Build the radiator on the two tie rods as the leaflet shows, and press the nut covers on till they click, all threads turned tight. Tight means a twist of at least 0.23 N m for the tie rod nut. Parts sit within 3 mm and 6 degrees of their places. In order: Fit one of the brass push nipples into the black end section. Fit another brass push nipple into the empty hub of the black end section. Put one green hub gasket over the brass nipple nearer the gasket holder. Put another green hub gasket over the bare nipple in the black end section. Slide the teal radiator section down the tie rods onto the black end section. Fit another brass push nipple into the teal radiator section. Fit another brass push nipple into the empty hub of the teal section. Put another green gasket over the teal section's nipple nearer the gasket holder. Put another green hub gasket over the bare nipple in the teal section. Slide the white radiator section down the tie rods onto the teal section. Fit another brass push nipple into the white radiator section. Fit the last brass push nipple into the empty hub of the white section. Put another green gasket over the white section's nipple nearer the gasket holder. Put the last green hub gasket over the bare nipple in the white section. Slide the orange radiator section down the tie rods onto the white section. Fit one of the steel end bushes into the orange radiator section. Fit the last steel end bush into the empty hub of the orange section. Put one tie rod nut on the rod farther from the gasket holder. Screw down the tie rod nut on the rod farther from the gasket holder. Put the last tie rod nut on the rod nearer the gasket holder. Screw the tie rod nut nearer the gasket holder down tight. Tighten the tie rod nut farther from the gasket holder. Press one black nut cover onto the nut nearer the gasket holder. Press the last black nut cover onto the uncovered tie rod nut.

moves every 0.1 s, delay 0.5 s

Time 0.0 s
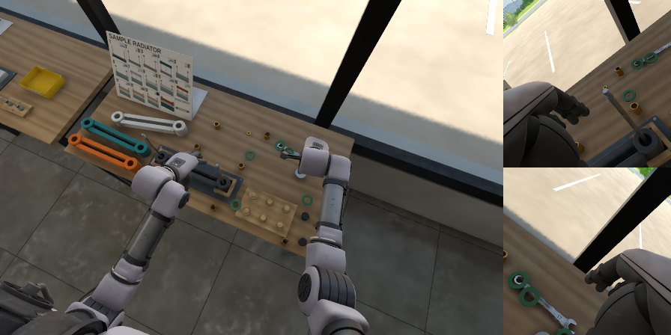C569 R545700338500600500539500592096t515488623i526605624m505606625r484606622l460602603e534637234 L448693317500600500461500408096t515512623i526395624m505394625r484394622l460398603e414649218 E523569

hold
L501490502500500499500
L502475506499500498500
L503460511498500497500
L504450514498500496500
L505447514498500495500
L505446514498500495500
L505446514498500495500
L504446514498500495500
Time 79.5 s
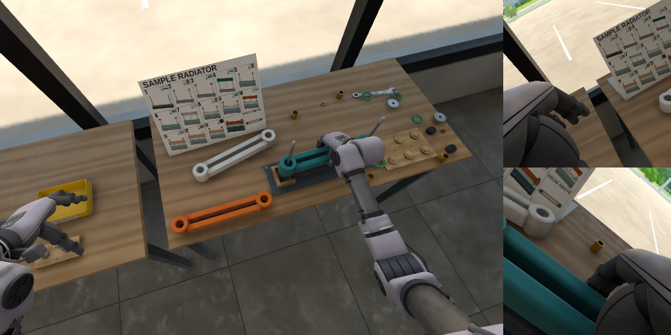C564 R564694356500600500468500595050t515514624i523579625m505579626r488543556l472540551e579645253 L401634280519598506530500405096t515512623i526395624m505394625r484394622l460398603e400635187 E483564

R500501500t502525495i499487498m500487496
Rt501509499i500496500m500496499
R500500500t500499500i500501500m500501500
hold
Ri500501500m500501500
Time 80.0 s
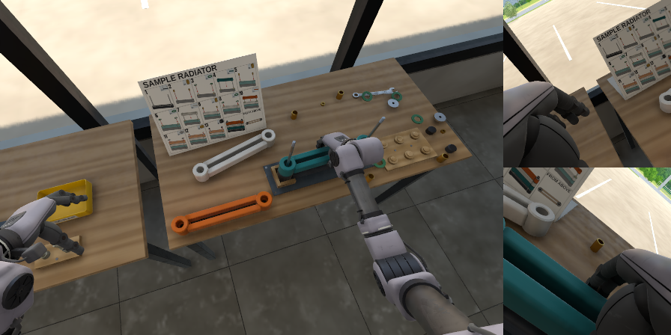C564 R563695356500600500468500595050t514513624i523579625m505579625r488543556l472540551e578645253 L401634280519598506530500405096t515512623i526395624m505394625r484394622l460398603e400635187 E483564

Rt501500500i500501500m500501500
Rt500498500i500503500m500503500
Rt500494500i501506500m500506500r500499503l500499502
Ri501506500r500498506l500499504
Rt500497500i500503500r500497507l500499504
Rt501500500r500499506l500499505
Ri500499500r500500504l500499504
Rt500501500l500499504
R500499500
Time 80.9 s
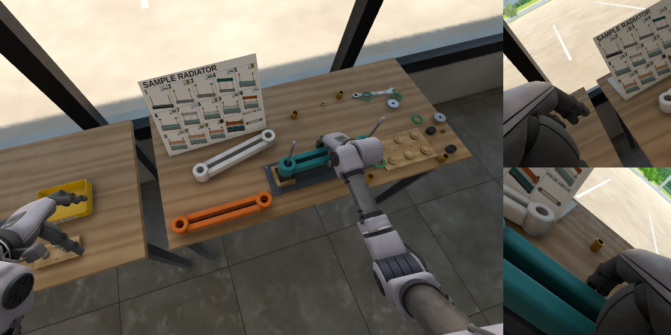C564 R563695356500600500468500595063t515507625i524585625m505585626r488542557l472539552e578645253 L401634280519598506530500405096t515512623i526395624m505394625r484394622l460398603e400635187 E483564

Rr500500501
R500498500
R500495500
R500485500
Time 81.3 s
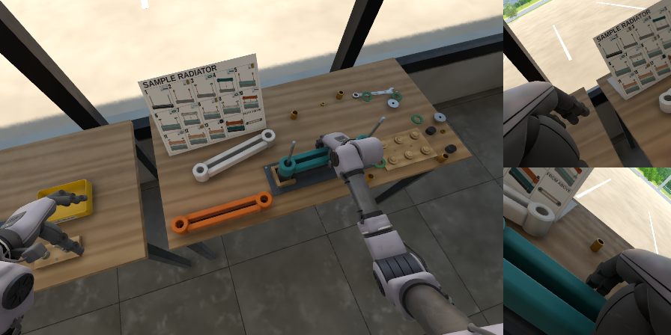C564 R563695356500600500468500595065t515506624i524587625m505587626r489540565l473538558e578645253 L401634280519598506530500405096t515512623i526395624m505394625r484394622l460398603e400635187 E483564

R502474500t500501500i500498500m500498500
R508467497500501501500t500505500i499495500m500495500
R516467493499502504500t500508500i499492500m500492500
R531475486498504507500t500510500i500495500
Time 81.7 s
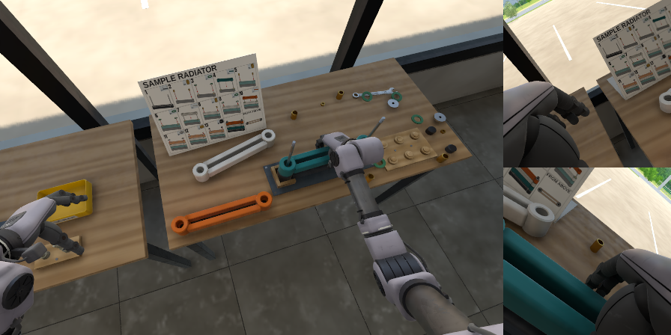C564 R563695356500600500468500595065t515507624i524586625m505587626r489540566l473538559e578645253 L401634280519598506530500405096t515512623i526395624m505394625r484394622l460398603e400635187 E483564

R543485481497506510500t500504500i500495500m500495500
R550495477497508512500t500503500i500495500m500495500
R550503477497508512500t500499500i500499500m500499500
R549513478497508512500t501508499i500497500m500496499r500500499l500500499
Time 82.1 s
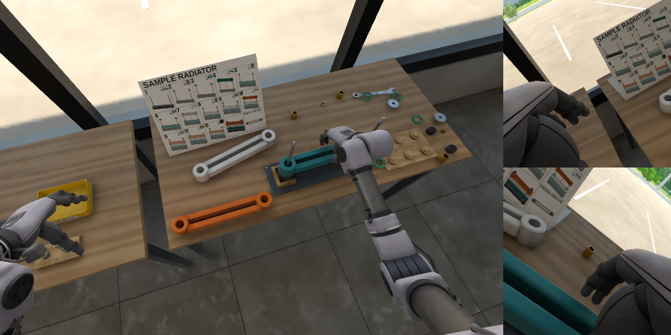C564 R565684356499600500469499595058t515510624i524583625m505583626r489540566l473538559e582644253 L401634280519598506530500405096t515512623i526395624m505394625r484394622l460398603e400635187 E483564

R547521480498508512500t500501500i500499500m500499500r500499500l500499500
R543529481498508512500t500503500i500498500m500498500r500500501l500500501
R540532481499508512500t500499500m500500501r500500501l500500501
R534530484499507510500m500500499
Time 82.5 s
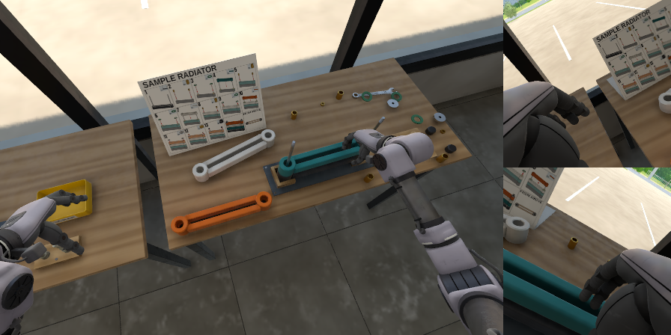C564 R582679348485599498478499598045t515516625i523576625m505576626r489540566l473538559e606635246 L401634280519598506530500405096t515512623i526395624m505394625r484394622l460398603e400635187 E483564

R527524488499505507500m500500499
R515514494499503504500
hold
Rm500500501
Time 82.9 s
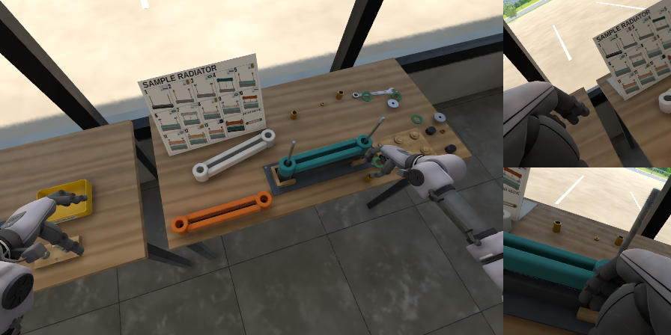C564 R602690339466594497491499600040t515520624i523574625m505574626r489540566l473537560e626619238 L401634280519598506530500405096t515512623i526395624m505394625r484394622l460398603e400635187 E483564

R499500500500500500500
hold
hold
hold
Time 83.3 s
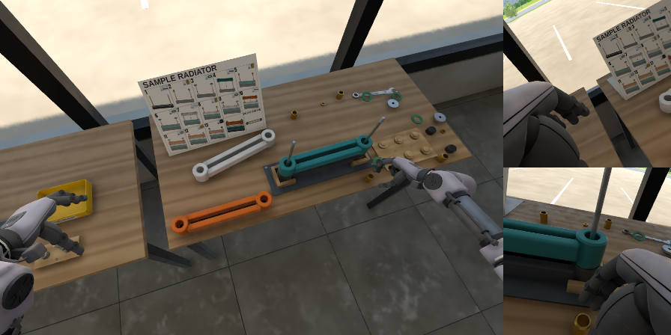C564 R609696335459591498496500600040t515519624i523574625m505574625r489540566l473537560e627618238 L401634280519598506530500405096t515512623i526395624m505394625r484394622l460398603e400635187 E483564

hold
hold
R499500499
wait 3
R501508509
R501516517
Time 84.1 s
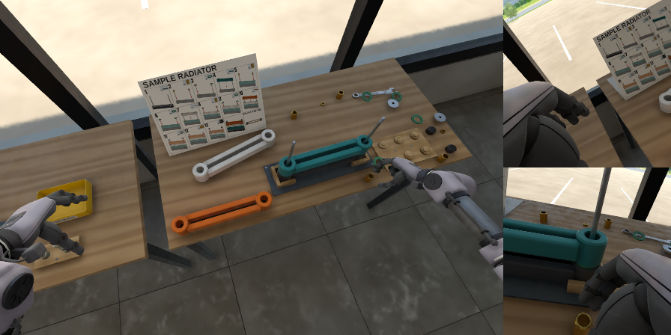C564 R609696335459591498496500600040t515519624i523574625m505574626r489540566l473537560e627618238 L401634280519598506530500405096t515512623i526395624m505394625r484394622l460398603e400635187 E483564

R498522519
R499523514
R499523507
R499519503
R500511501
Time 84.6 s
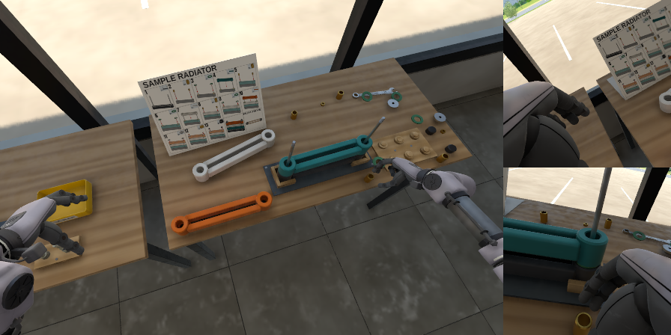C564 R609698337459591498496500600040t515519624i523574625m505574626r489540566l473537560e622622241 L401634280519598506530500405096t515512623i526395624m505394625r484394622l460398603e400635187 E483564

R501504500
hold
Rt500501500i500498500m500498500
Rt500504500i500495500m500494500
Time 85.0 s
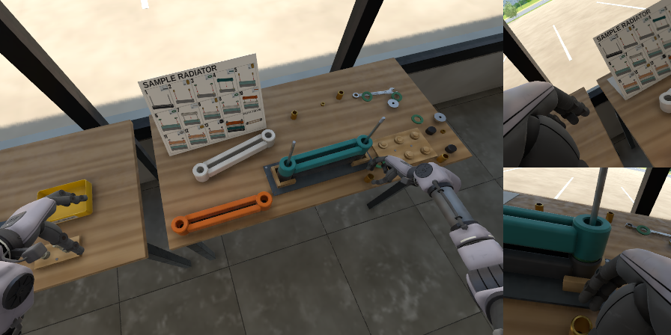C564 R609706342459591498496500600040t515519624i523574625m505574626r489540566l473537560e615628247 L401634280519598506530500405096t515512623i526395624m505394625r484394622l460398603e400635187 E483564

hold
Rt500504500i500495500m500494500
Rt500504500i500495500m500494500
Ri500495500m500494500
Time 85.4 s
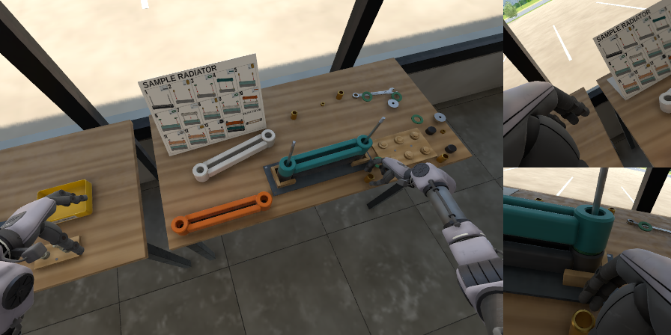C564 R609709342459591498496500600040t515519624i523574625m505574626r489540566l473537560e612629249 L401634280519598506530500405096t515512623i526395624m505394625r484394622l460398603e400635187 E483564

Rt500504500i500495500m500494500
Rt500504500i500495500m500494500
Rt499499500i500495500m500499499
Ri499495500
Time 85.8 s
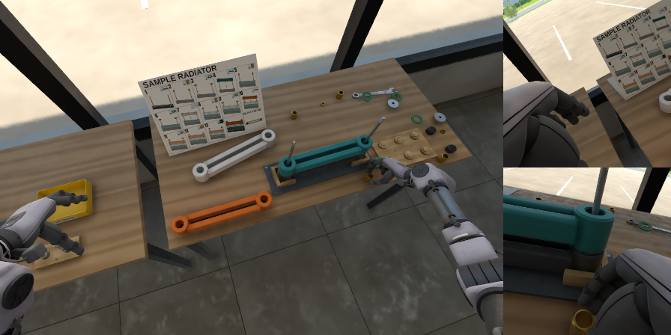C564 R609709342459591498496500600029t515523624i522568625m505567626r489540566l473537560e613629249 L401634280519598506530500405096t515512623i526395624m505394625r484394622l460398603e400635187 E483564

Rt500502500i500499500m500498499
Rt501509499i500498499m500495499r500500499l500500499
Rt501514497i500497498m500493498r500500497l500500497
Ri500496498
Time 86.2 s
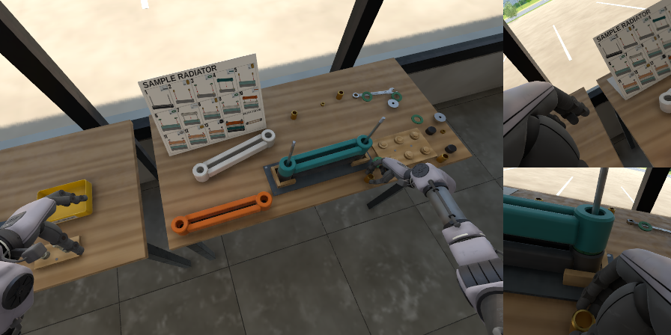C564 R609709342459591498496500600021t516526624i522562625m505561626r489540566l473537560e613629249 L401634280519598506530500405096t515512623i526395624m505394625r484394622l460398603e400635187 E483564

R500499500i500495498m500493497r500500497l500500497
R500492500m500492497r500500497
R500483500t501512497i500494499r500500497l500500498
R497470501r500500497l500500498
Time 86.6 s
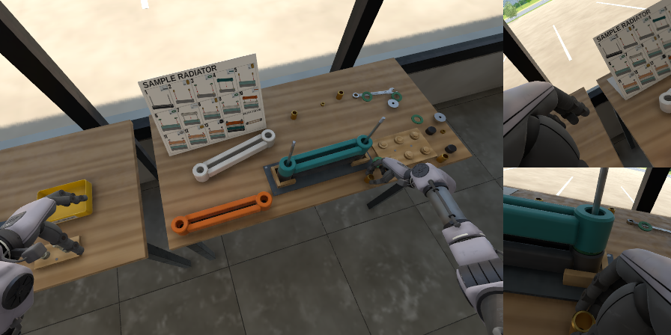C564 R609709342459591498496500600020t515525625i522560626m505560625r489540566l473537560e613629249 L401634280519598506530500405096t515512623i526395624m505394625r484394622l460398603e400635187 E483564

R490461500t501513497r500501497l500500498
R476459500t501514497m500491497r500501497l500501498
R464462499t501516496i499493498m500491496l500501498
R456465500r500501498l500501498
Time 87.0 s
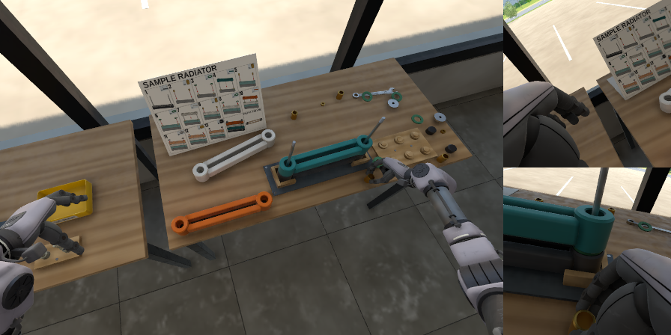C564 R609708342459591498496500600018t515527624i522560625m505560626r489540562l473538556e613629248 L401634280519598506530500405096t515512623i526395624m505394625r484394622l460398603e400635187 E483564

R456467500
R454466500r500501499l500501499
R454466499
R455466499
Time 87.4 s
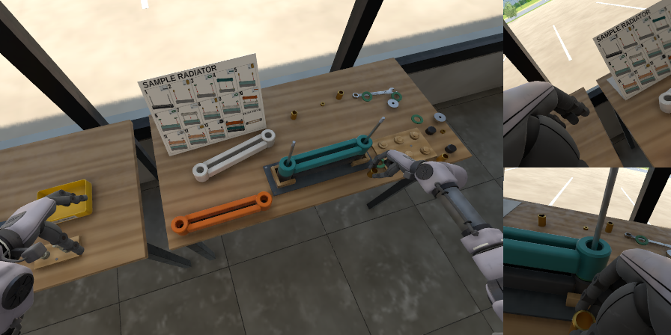C564 R604694342460592498496500600018t515527625i522559626m505560626r488541558l473538553e621623242 L401634280519598506530500405096t515512623i526395624m505394625r484394622l460398603e400635187 E483564

R455465500
R456466500
R455466500
R455466500
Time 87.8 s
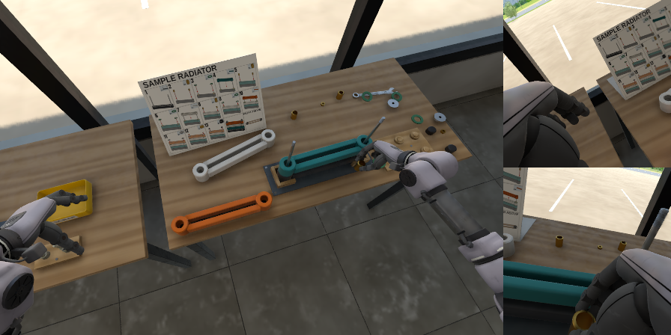C564 R586679342460592499496500600017t515527625i522559626m505560626r488542556l473539552e622623238 L401634280519598506530500405096t515512623i526395624m505394625r484394622l460398603e400635187 E483564

R455467500
R455466500
R456467500
R462471500
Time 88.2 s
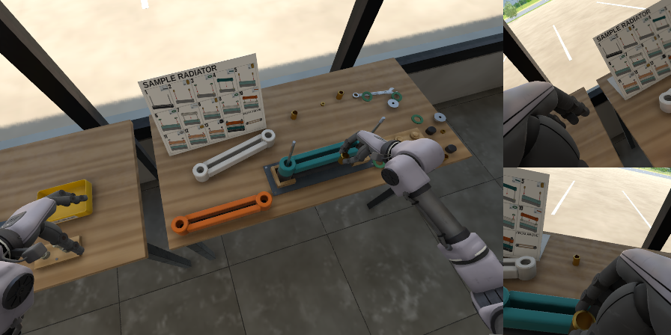C564 R568665342459591499496500600017t515527625i522559626m505560626r488542556l472539551e615630240 L401634280519598506530500405096t515512623i526395624m505394625r484394622l460398603e400635187 E483564

R470478499
R483487499
hold
hold
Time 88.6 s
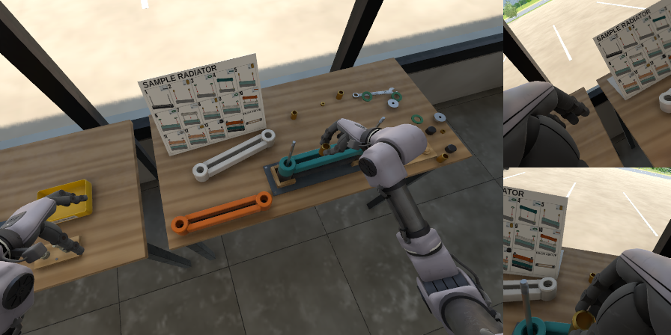C564 R549651341459591499496500600017t515527625i522559626m505560626r488542556l472539551e595641247 L401634280519598506530500405096t515512623i526395624m505394625r484394622l460398603e400635187 E483564

hold
hold
hold
R489500506501500499500
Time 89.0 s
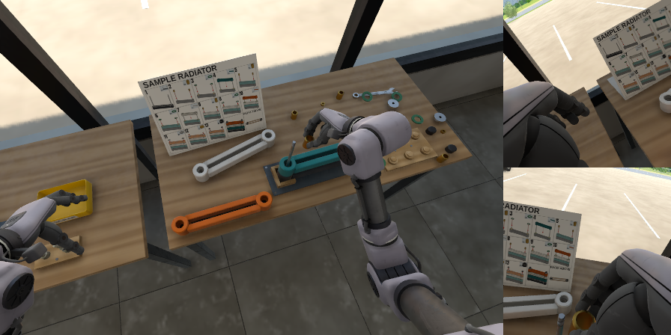C564 R536642341459591499496500600017t515527625i522559626m505560626r488542556l472539551e574646253 L401634280519598506530500405096t515512623i526395624m505394625r484394622l460398603e400635187 E483564

R479501512502500497500
R476506512503500497500
R484514508
R493525503501500498500
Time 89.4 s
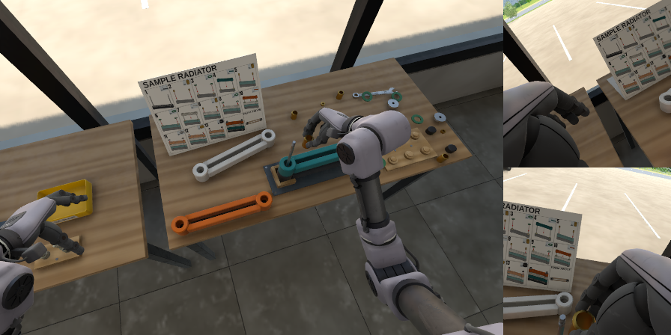C564 R536641341459591498496500600017t515527625i522559626m505560626r488542556l472539551e574646253 L401634280519598506530500405096t515512623i526395624m505394625r484394622l460398603e400635187 E483564

R498534501
R499543500
R501550500
R501553500
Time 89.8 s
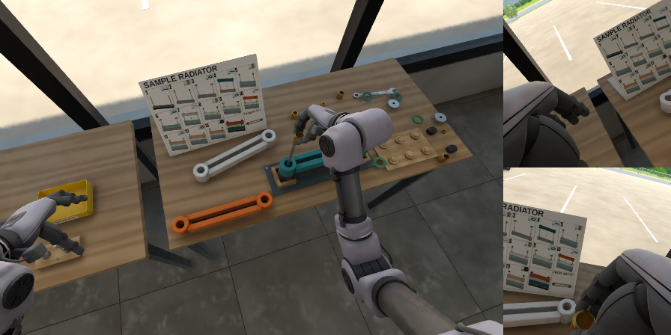C564 R529643345462592501496497600017t515527625i522559626m505560626r488542556l472539551e561647255 L401634280519598506530500405096t515512623i526395624m505394625r484394622l460398603e400635187 E483564

R500551500
R500538500
R500527499
R500516500i500494498m500490496r500501500l500501499
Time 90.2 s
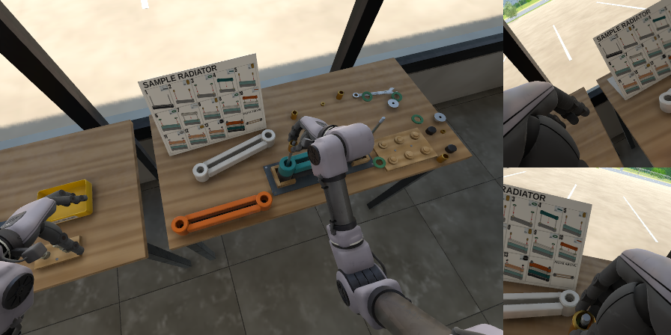C564 R528658346463593501496497600017t515527625i522559626m505560626r488542556l472539551e558649249 L401634280519598506530500405096t515512623i526395624m505394625r484394622l460398603e400635187 E483564

R500513500
R500512500
R500511500
R500507500
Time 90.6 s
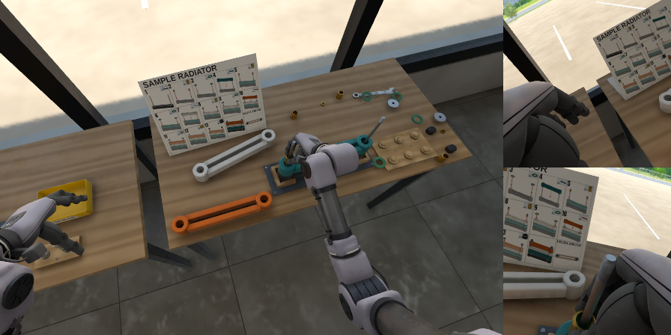C564 R528677346463593501496497600017t515527625i522559626m505560626r488542556l472539551e559651242 L401634280519598506530500405096t515512623i526395624m505394625r484394622l460398603e400635187 E483564

hold
hold
Rt500508498i500497499m500495498
R500499501t500501500i500500501m500499500
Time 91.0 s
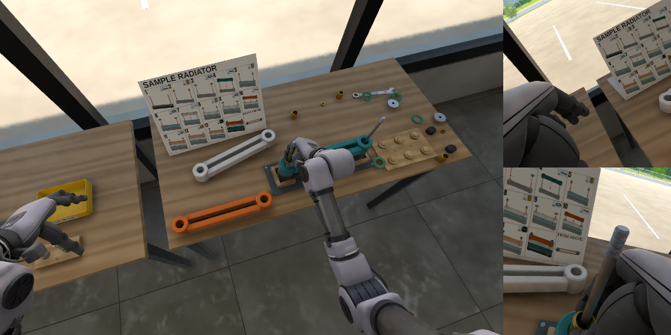C564 R528683346463593501496497600017t515527625i522559626m505560626r488543556l472540550e559651241 L401634280519598506530500405096t515512623i526395624m505394625r484394622l460398603e400635187 E483564

R500498501t500499500i500501500m500501500
R500497501
R501491500t500500499i500501500m500501500
R505484500t500499500i500502500m500501500
R518477502t500496500i501505500m500505500
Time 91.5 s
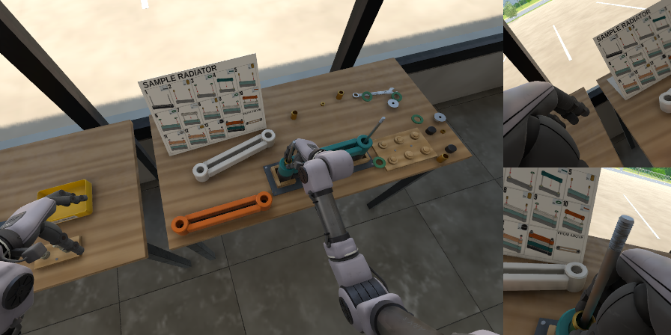C564 R528684346463593501496497600018t515527625i522559626m505559626r488543556l472540550e559651241 L401634280519598506530500405096t515512623i526395624m505394625r484394622l460398603e400635187 E483564

R531474507500501500500t500499500m500504499r500498504l500499504
R535480522500503501500t500498500i501506500m500506500r500497507l500499505
R530490537499505501500t500496500i501507500m500507500r500497507l500499504
R523498548499506501500t500494500i501509500m500509500r500499505l500499504
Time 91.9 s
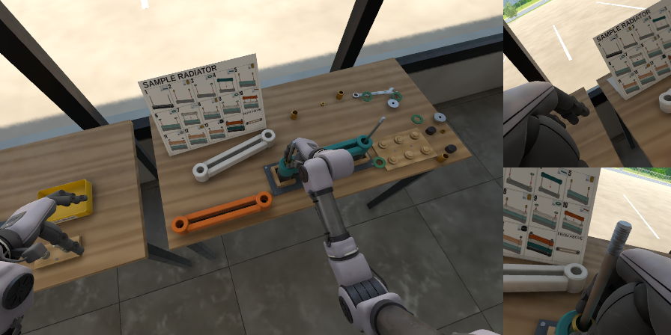C564 R528681346463593501496497600021t515525624i522561626m505561626r488543556l472540550e560651241 L401634280519598506530500405096t515512623i526395624m505394625r484394622l460398603e400635187 E483564

R519501550499507501500t500496500r500500503l500499504
R515503543500506501500t500499500l500499503
R511503535500505500500t500501500r500500501l500499502
R506502520500503500500
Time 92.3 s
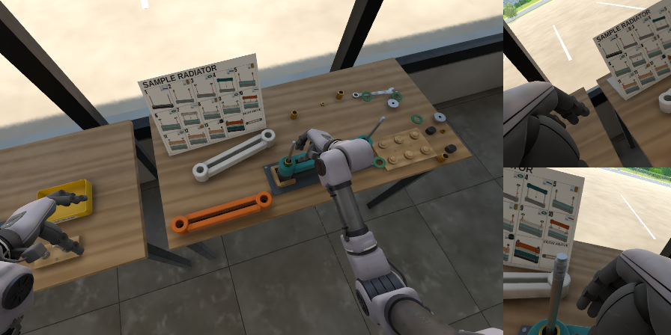C564 R538673350463593502498497600028t515523625i522566626m505566626r488541560l472539554e570649246 L401634280519598506530500405096t515512623i526395624m505394625r484394622l460398603e400635187 E483564

hold
hold
R499501499
hold
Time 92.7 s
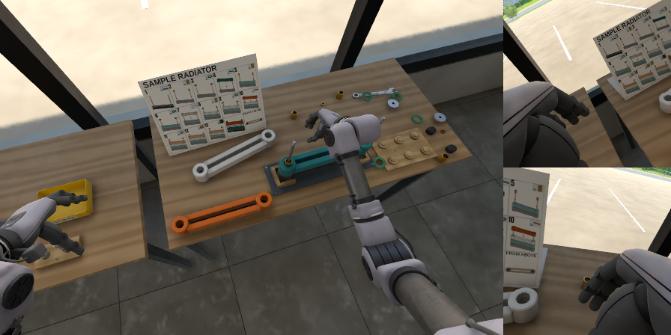C564 R547673369461592504506499600042t515518625i523575626m505575626r489540565l473538558e572642262 L401634280519598506530500405096t515512623i526395624m505394625r484394622l460398603e400635187 E483564

hold
B500499501
B499494503
B498487506
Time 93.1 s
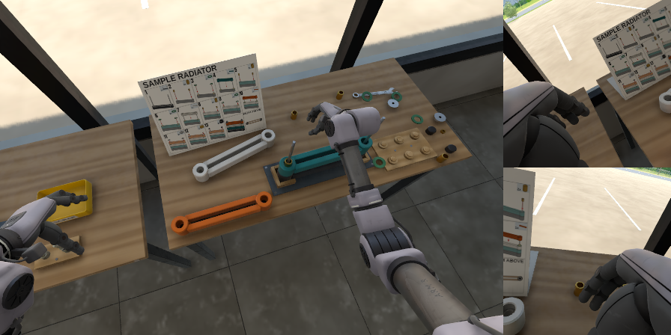C564 R548673374461592505509499600041t515519625i523575626m505575626r489540566l473537559e571640266 L401634280519598506530500405096t515512623i526395624m505394625r484394622l460398603e400635187 E483564

B498478510
B497471514
B496463517
B495458520
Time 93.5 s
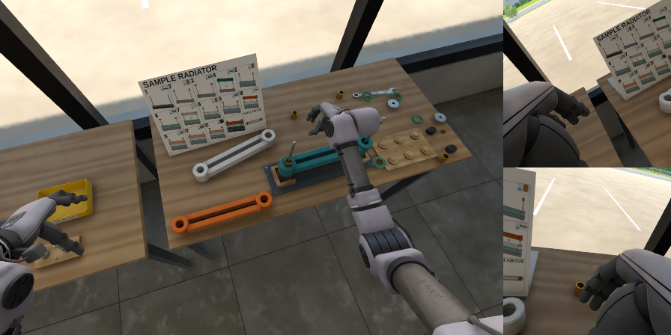C564 R548673374461592505509499600041t515519625i523575626m505575626r489540566l473537559e571640266 L401634280519598506530500405096t515512623i526395624m505394625r484394622l460398603e400635187 E483564

B495451523
B495446526
B495441528
B494436530
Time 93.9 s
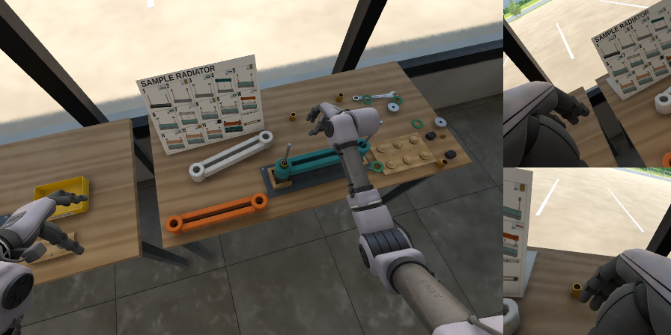C564 R548673374461592505509498600041t515519625i523575626m505575626r489540566l473537559e569640266 L401634280519598506530500405096t515512623i526395624m505394625r484394622l460398603e398635188 E483564

B494432532
B494429534
B494427535
B494426535
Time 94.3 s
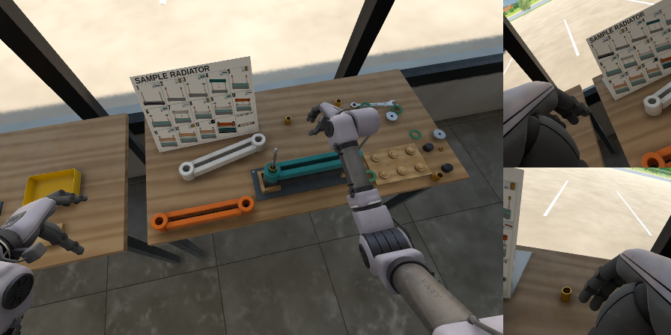C564 R548673374461592505509499600041t515519625i523575626m505575626r489540566l473537559e568640265 L401634280519598506530500405096t515512623i526395624m505394625r484394622l460398603e397635188 E483564

B493424536
B493424536
B493426535
B494426535
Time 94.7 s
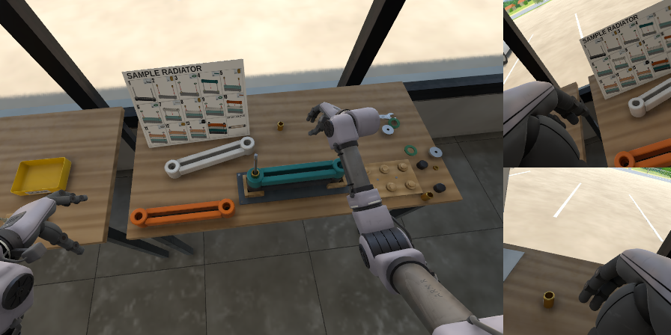C564 R548673374461592505509499600041t515519625i523575626m505575626r489540566l473537559e570640266 L401634280519598506530500405096t515512623i526395624m505394625r484394622l460398603e400635187 E483564

B494430533
B494432532
B494436531
B495440529
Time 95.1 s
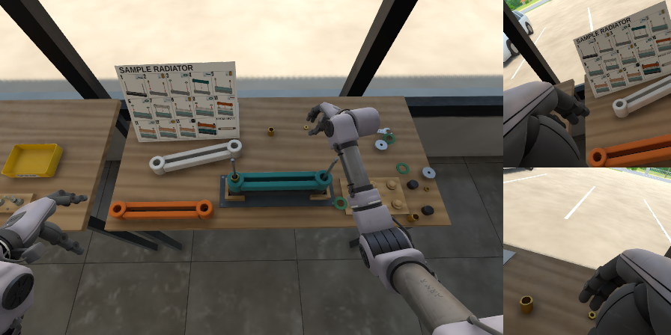C564 R548673374461592505509499600041t515519625i523575626m505575626r489540566l473537559e567640265 L401634280519598506530500405096t515512623i526395624m505394625r484394622l460398603e396635188 E483564

B495444526
B495450523
B495456521
B496463518
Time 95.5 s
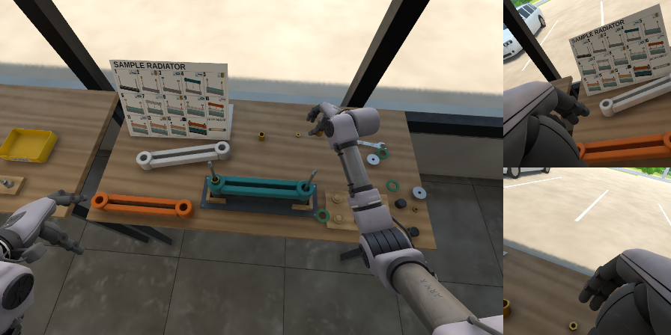C564 R548673374461592505509499600041t515519625i523575626m505575626r489540566l473537559e568640265 L401634280519598506530500405096t515512623i526395624m505394625r484394622l460398603e397635188 E483564

B497469515
B498477511
B498484508
B499492504
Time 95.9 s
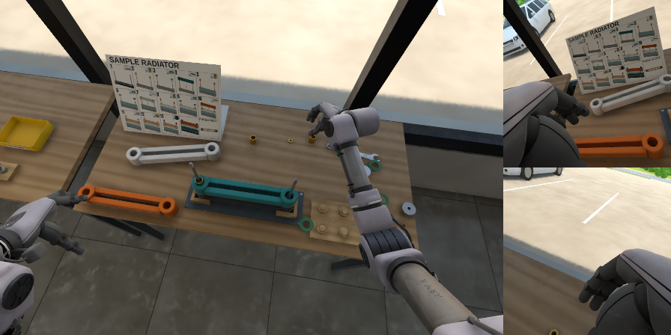C564 R548673374462592505509499600041t515519625i523575626m505575626r489540566l473537559e569640265 L401634280519598506530500405096t515512623i526395624m505394625r484394622l460398603e398635188 E483564

hold
hold
hold
hold
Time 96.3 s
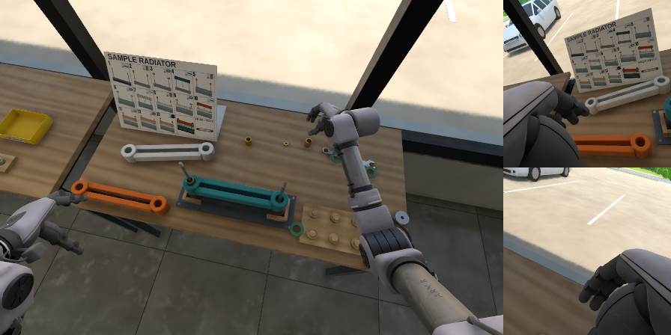C564 R548673374462592505509499600041t515519625i523575626m505575626r489540566l473537559e570640266 L401634280519598506530500405096t515512623i526395624m505394625r484394622l460398603e399635187 E483564

hold
hold
R503513500500502500500
R506527499500504501500
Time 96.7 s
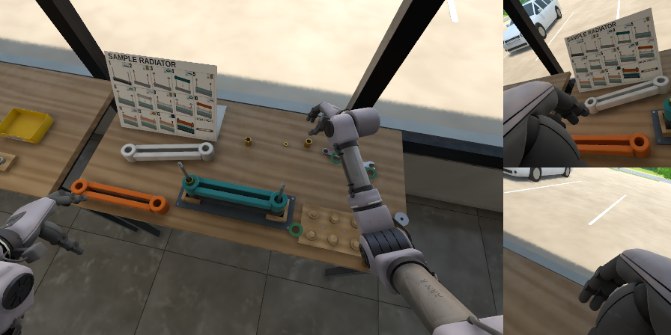C564 R548673374461592505509499600041t515519625i523575626m505575626r489540566l473537559e571640266 L401634280519598506530500405096t515512623i526395624m505394625r484394622l460398603e400635187 E483564

R508540498499506501500
R509543499499507501500
R508539500500506501500
R507530499500505501500
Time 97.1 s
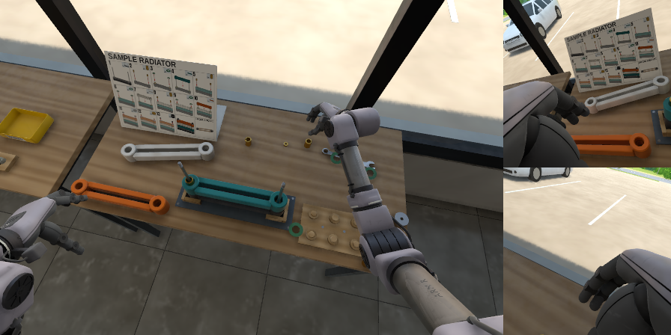C564 R549675374461592505510498600041t515519625i523575626m505575626r489540566l473537559e570640266 L401634280519598506530500405096t515512623i526395624m505394625r484394622l460398603e400635187 E483564

R505517499
hold
hold
hold
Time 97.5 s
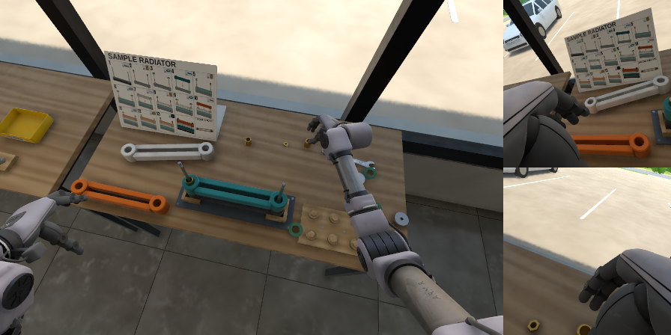C564 R552690374460592507517500598041t515519625i523575626m505575626r489540566l473537559e569641265 L401634280519598506530500405096t515512623i526395624m505394625r484394622l460398603e400635187 E483564

R501508509
R503517517
R503522519
R503523514
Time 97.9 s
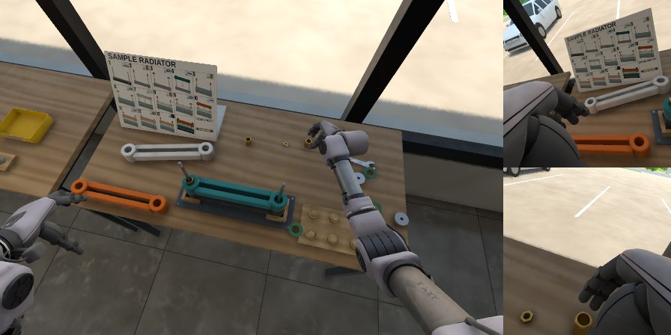C564 R553696374460591508521500598041t515519625i523575626m505575626r489540566l473537559e569641265 L401634280519598506530500405096t515512623i526395624m505394625r484394622l460398603e400635187 E483564

R501522506
R500518502
R500511500
hold
